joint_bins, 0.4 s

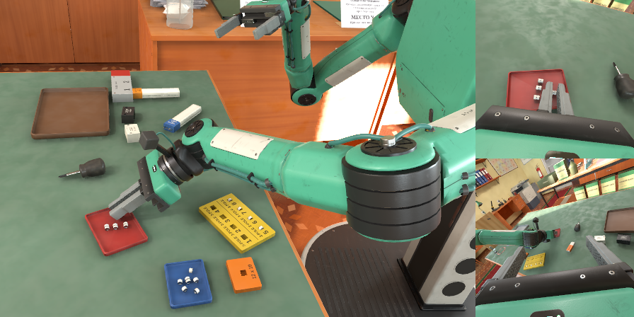R joints 32 23 -13 135 -129 76 22, 547 -104 264, 66 70 -27, 64 -72 -28, 110. L joints 88 35 -110 92 -151 64 98, 768 223 24, 76 20 -61, 25 -97 0, 9. Torso joints 472. Camera 633 820 568, -11 -82 -57, -99 6 10

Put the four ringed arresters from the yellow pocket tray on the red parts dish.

128 128 128 128 128 128 128 255 128 128 128 128 127 128 129 56 128
